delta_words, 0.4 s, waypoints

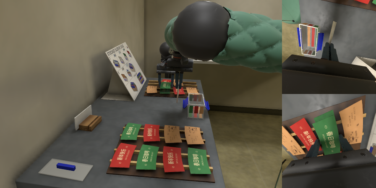R 148 411 1273, 0 100 0, -99 0 17, 62. L 170 317 959, -1 100 0, -98 -1 20, 3. Base. Camera 1221, 0 35 94, 100 0 0

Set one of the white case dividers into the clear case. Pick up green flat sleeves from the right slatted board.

R right 0 close 12 L right 76 away 23 tipright 1 close 3 B500500500
